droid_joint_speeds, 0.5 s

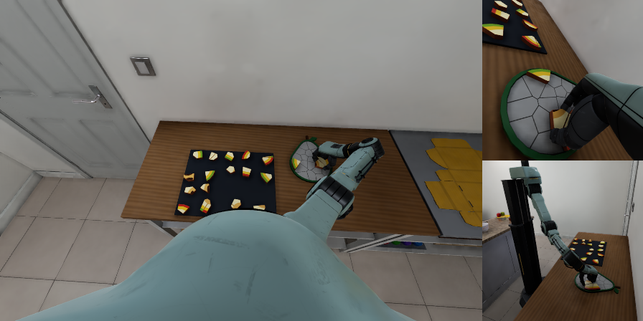R joints 44 48 36 37 -83 -90, 638 -360 877, 0 0 -100, 74 67 0, 26, tips 19 25 149, 19 86 150, 8 54 76, -14 52 67. Torso joints 707. Base. Camera 101 4 1675, 55 4 -83, 7 -100 0

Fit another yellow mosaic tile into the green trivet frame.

[0.00, 0.03, -0.07, 0.00, 0.02, -0.04, 0.89, -0.002, -0.025, 0.005, -0.003, 0.025, 0.006, 0.000, 0.000, 0.000, 0.000, 0.000, 0.000, 0.000, 0.000, 0.000, 0.000]
